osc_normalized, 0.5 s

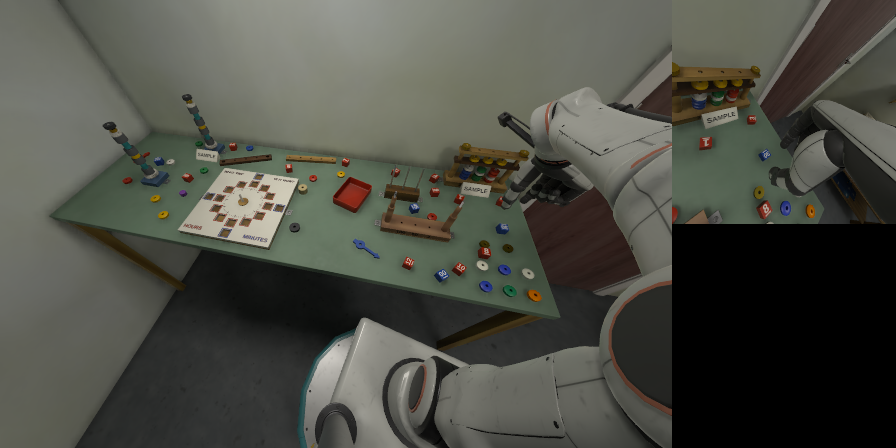R 591 -103 943, 0 1 -100, 67 -75 -1, 24, tips 21 34 176, 22 97 178, 9 62 105, -14 57 93, -30 55 84. Base. Head 24 54. Camera 8 186 1404, 54 24 -81, 41 -91 0

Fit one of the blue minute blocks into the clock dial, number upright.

[0.095, -0.140, -0.249, -0.004, 0.005, -0.369, 0.65, 0.001, 0.005, -0.001, 0.000, 0.014, 0.003, 0.001, -0.001, 0.001, 0.000, 0.000, 0.005, -0.002, -0.001, 0.008, 0.000, 0.000, 0.000, 0.000, 0.000]
